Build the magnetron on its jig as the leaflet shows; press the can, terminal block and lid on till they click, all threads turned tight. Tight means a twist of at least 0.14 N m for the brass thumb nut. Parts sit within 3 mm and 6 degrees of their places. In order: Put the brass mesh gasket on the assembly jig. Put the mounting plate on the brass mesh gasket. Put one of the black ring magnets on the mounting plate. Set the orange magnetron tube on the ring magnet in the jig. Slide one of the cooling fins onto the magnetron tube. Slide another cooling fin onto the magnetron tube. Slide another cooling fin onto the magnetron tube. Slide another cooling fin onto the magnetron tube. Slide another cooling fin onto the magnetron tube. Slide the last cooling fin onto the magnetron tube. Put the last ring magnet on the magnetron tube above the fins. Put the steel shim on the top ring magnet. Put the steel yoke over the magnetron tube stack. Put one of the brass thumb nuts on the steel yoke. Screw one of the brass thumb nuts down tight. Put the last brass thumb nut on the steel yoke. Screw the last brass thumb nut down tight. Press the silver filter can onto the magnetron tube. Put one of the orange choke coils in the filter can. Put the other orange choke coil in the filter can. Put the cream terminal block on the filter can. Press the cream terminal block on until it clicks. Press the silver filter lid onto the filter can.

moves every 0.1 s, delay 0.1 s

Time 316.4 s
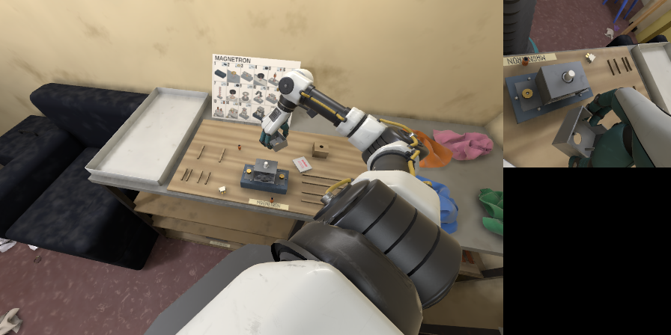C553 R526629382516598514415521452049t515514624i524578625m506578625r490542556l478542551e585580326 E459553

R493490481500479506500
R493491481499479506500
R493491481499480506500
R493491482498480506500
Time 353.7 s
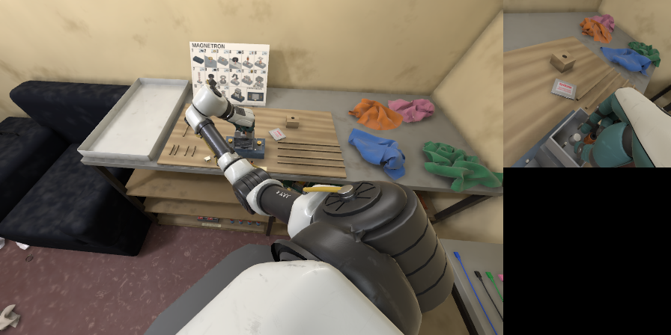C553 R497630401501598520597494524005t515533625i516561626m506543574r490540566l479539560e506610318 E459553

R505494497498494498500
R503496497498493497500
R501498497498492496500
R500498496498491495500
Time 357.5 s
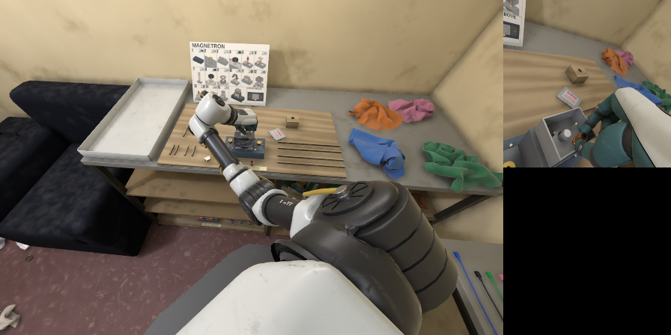C553 R499630399510598514582483554001t515536625i516559625m507544566r490541558l479540553e510615312 E459553

Rt501506498m500500501
Rr500501501l500500501
R500498499
hold
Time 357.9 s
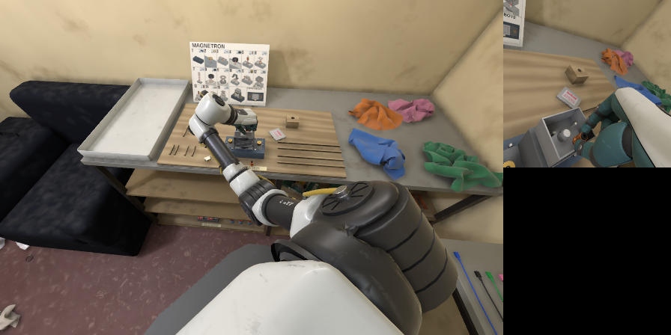C553 R499630399510598514582483554001t515536625i516559625m507544566r490542558l478541553e510615312 E459553

R499495500
R499491500
R499487501500499500500
R500486501500497500500
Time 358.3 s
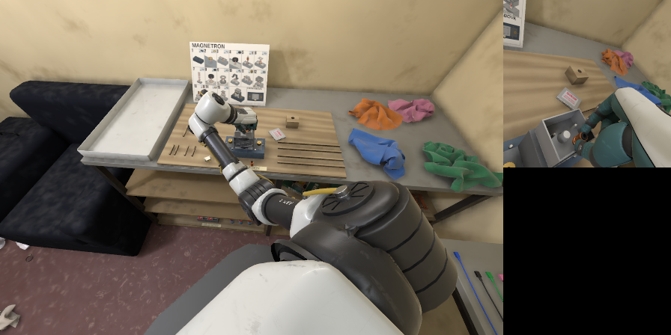C553 R499628399510598514582483554001t515536624i516559625m507544566r490542559l478541553e509615313 E459553

R501489501500493500500
R502494501500488500500
R502497501500484500500
R502498501500482501500
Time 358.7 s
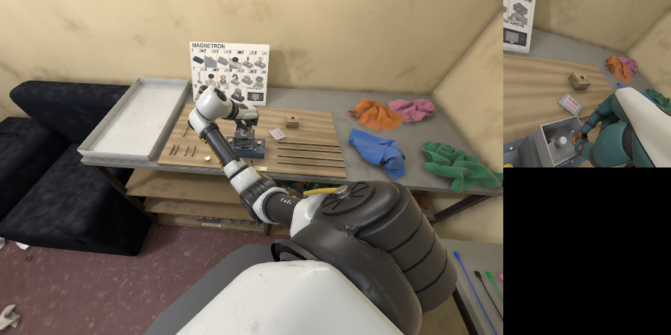C553 R499625400509598515575484564001t515536624i516559625m507544566r490542559l478541553e512616313 E459553

R502498501500481501500
R502498501499481501500
R502497501499481500500
R502497502499481500500
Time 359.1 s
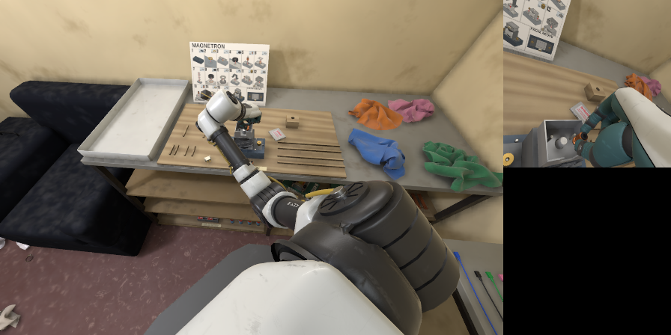C553 R500625401503599516557485581001t515536624i516559625m507544566r490542559l478541553e520619312 E459553

R502498502500482501500
R502498502500482501500
R502498501499482501500
R502497501499482500500
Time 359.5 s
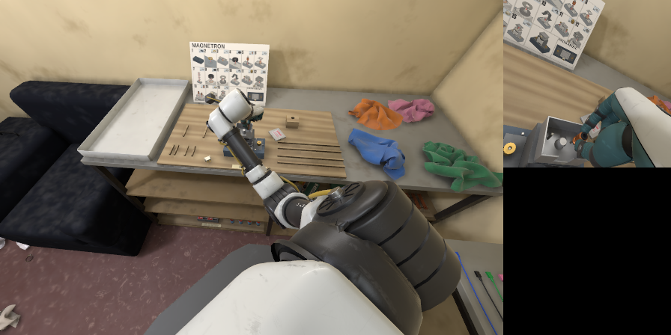C553 R500625403499599515534486593001t515536624i516559625m507544566r490542559l478541553e530620312 E459553

R502498501499482500500
R502497501500482500500
R502498501500484501500
R501498501500487501500
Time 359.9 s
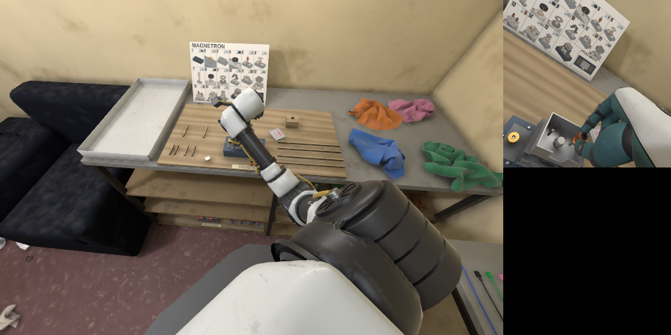C553 R501625404496599513510487599001t515536624i516559625m507544566r490542559l478541553e541618314 E459553

R501499501499491500500
R500499500499493500500
hold
hold
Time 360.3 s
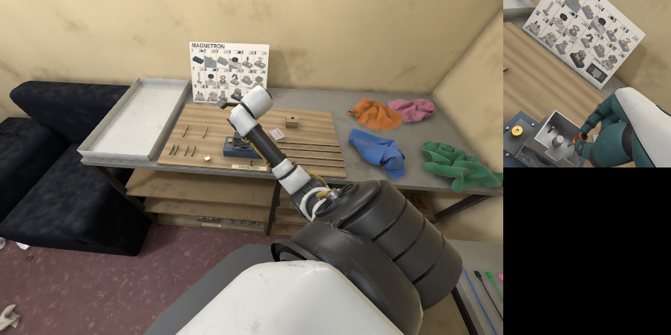C553 R501625404493599511498488599001t515536624i516559625m507544566r490542559l478541553e546617315 E459553

hold
R499499499501500500500
hold
R499501499501500499500
R500502499
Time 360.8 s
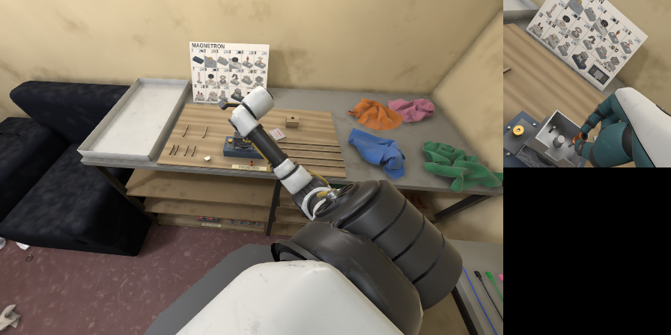C553 R501625404493599512497488599001t515536624i516559625m507544566r490542559l478541553e545617315 E459553

R500502499
R500500500
R499499499
hold
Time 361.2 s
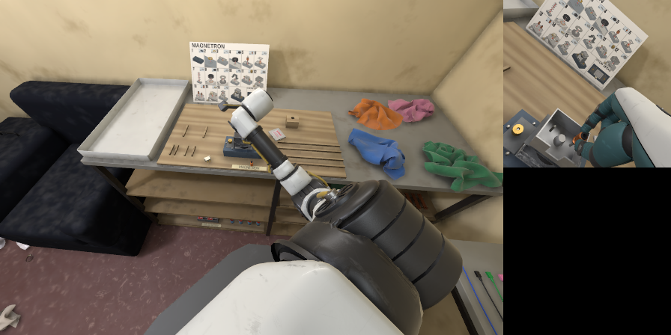C553 R501626404494599513497487599001t515536624i516559625m507544566r490542559l478541553e545618314 E459553

hold
R500499498
hold
R501499499
R500498500
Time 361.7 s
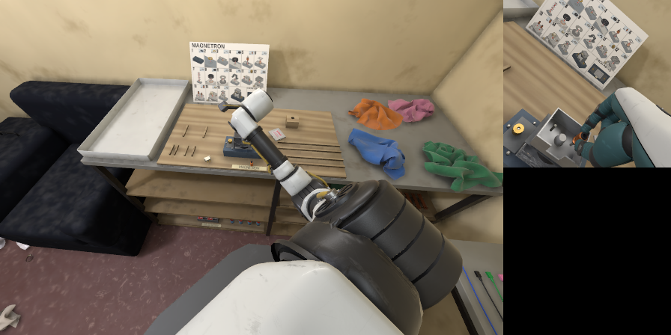C553 R501627404494599513497487599001t515536624i516559625m507544566r490542559l478541553e546618314 E459553

R499499500
hold
R499500498
R499502498
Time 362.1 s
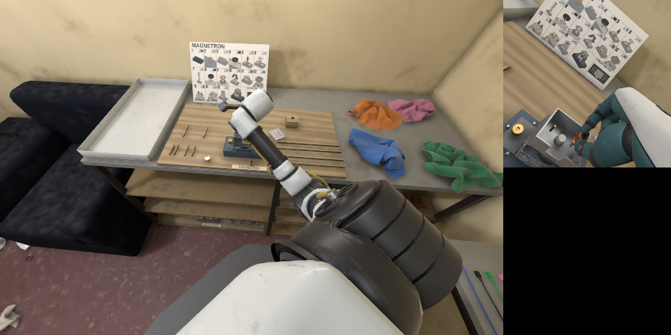C553 R501627404494599513497487599001t515536624i516559625m507544566r490542559l478541553e545618314 E459553

R500505498
R500506499
R500506499
hold
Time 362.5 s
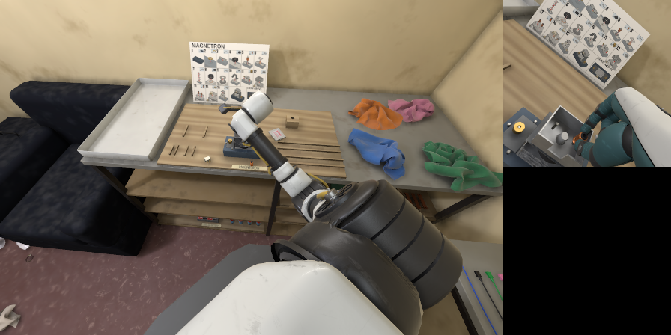C553 R501629404494599513497487599001t515536624i516559625m507544566r490542559l478541553e546618313 E459553

Ri501494498m500500501l501500501
Rt500508498i501493498m500501500l501500500
hold
Rm500500499r499500499l500500499
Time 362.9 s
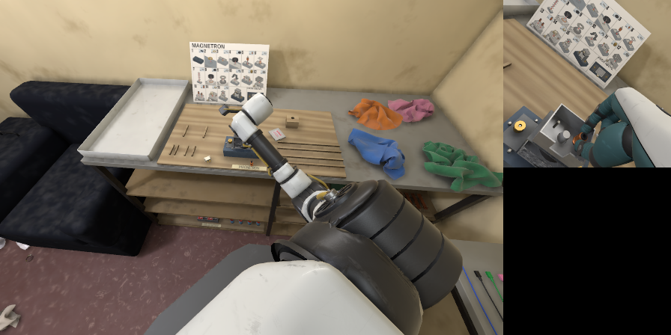C553 R501630404494599513497487599001t515535625i516558625m507544566r490542559l479541554e546619313 E459553

Rt500504499i500497499
R499499499t501500500i500501500m500499501r500500501l500500501
Rt501498500i500503500m500500501r501500501l500500501
Rt500496500i499505500
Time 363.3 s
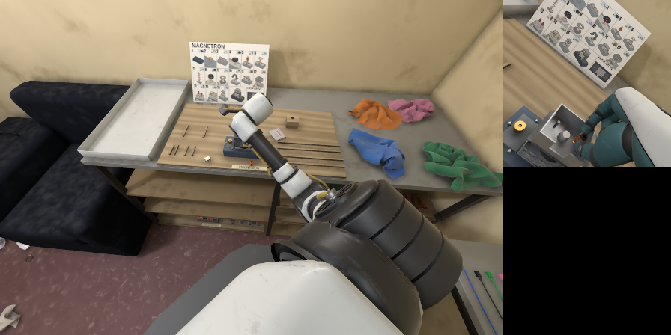C553 R501630404494599513497487599002t515534625i516558625m507544566r490542559l478541553e546619313 E459553

Rt500493499i499508500m500500502r500500501l500500501
Ri499510501r500498503l501498503
Rt500496500i499511501m499501504r499499505
Ri499513502r500499505l500499504
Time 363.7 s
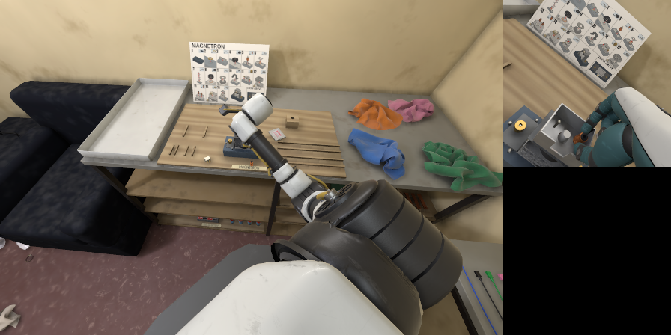C553 R501630404494599513497487599005t515531623i516559624m507544568r491541561l479540556e546619313 E459553

Rt499495501i498514502m500501503r500500502l500500502
Rt500493501i498515502m500500502r500500502l500500502
R499499499t500492501i498516502m500500502
Rt500490501i498516502
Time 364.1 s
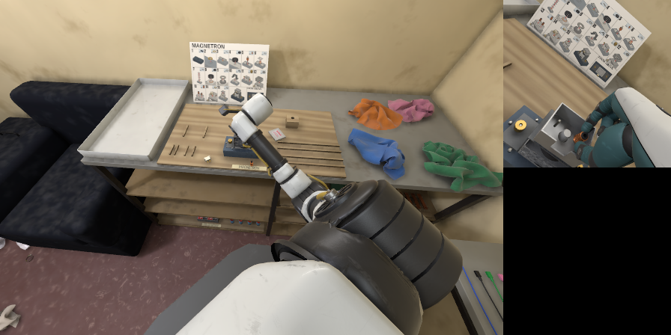C553 R501630404494599513497487599005t515533623i516561624m506545572r490540565l479539559e546619313 E459553

Rt500489502i497517503m500499501
Rt500488502i497518503m500499501
Rt500486503i497519503
Ri497520502m500500501
R500499500500501500500t500484503i497521502m500500501
Rt500483502i497522502
Rt500482502i496523502
Rt500481502i496524502
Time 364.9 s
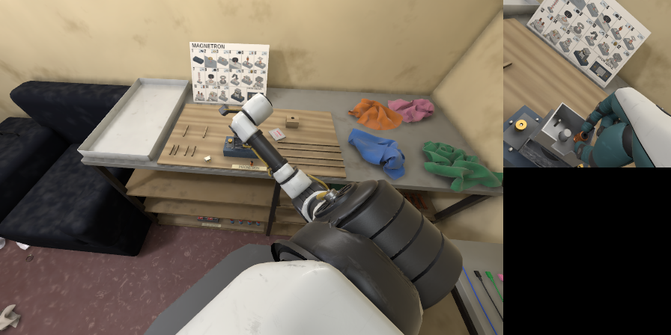C553 R501630404494599512498487599005t515533623i516562625m506544574r490540566l479539559e546619313 E459553

R500498501t500480502i496525501
R500497501t501479502i496526501
R500496501t501478502i496527501
R500495501t501478502
R500495502i496528502
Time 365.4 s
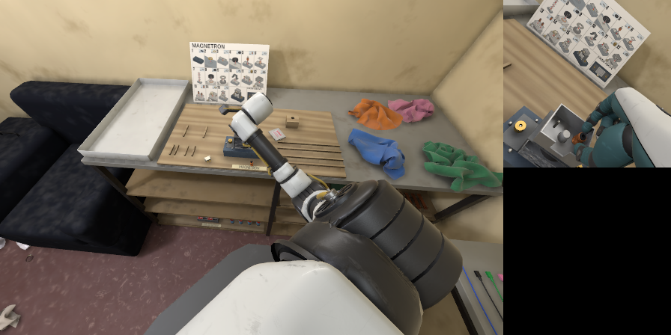C553 R501629404494599512498488599008t515530624i515563624m506544574r490540566l479539559e546618314 E459553

R499494502t501479501i496529501
R499489501t501478502i496530501
R499484500i496531501
R499480500t501478502i496531500
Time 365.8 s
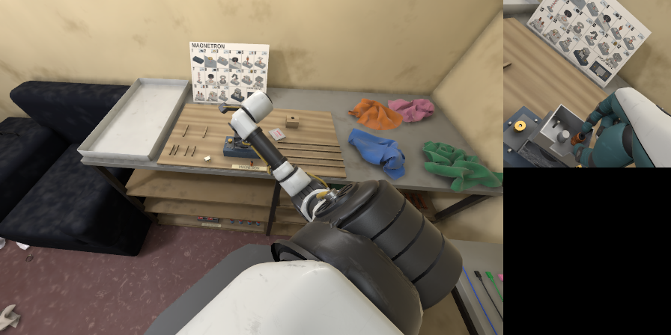C553 R501626404494599512498488599025t515521625i513579627m506544574r490540566l479539559e545618315 E459553

R500485499t500489500i499503500
R500489498t499505500i502480500
Rt499515499i503476500
Rt499516499i502483499
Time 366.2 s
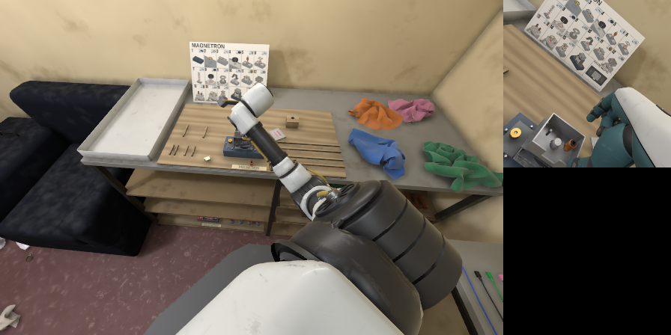C553 R501623404494599512498487599027t515517626i514574626m506544574r490540566l479539559e545617316 E459553

hold
hold
Rt500502500i500498500
hold
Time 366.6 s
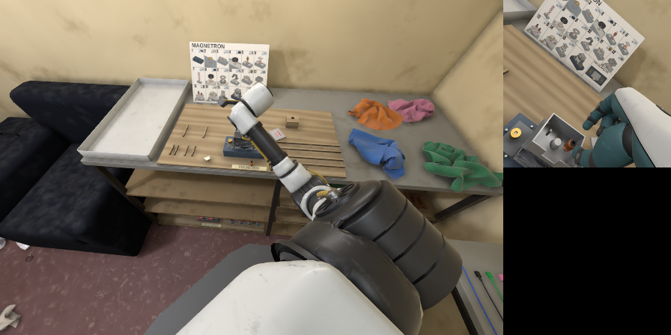C553 R501623404494599513498487599013t515527625i515566626m506544574r490540566l479539559e545617316 E459553

R499498500
hold
hold
R499499498
hold
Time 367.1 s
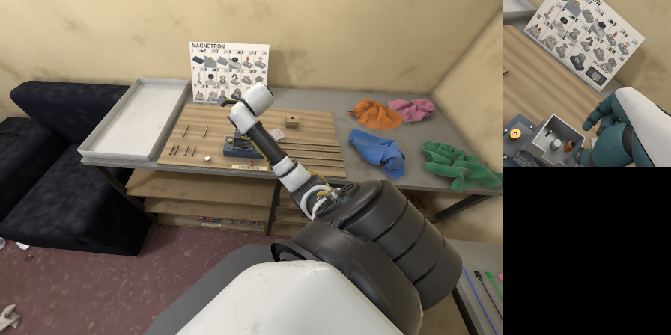C553 R501623405494599513498487599013t515527625i515566626m506544574r490540566l479539559e545617316 E459553

hold
R500487498t500499500i500501500
R500479494500499500500
R502484480500496499500
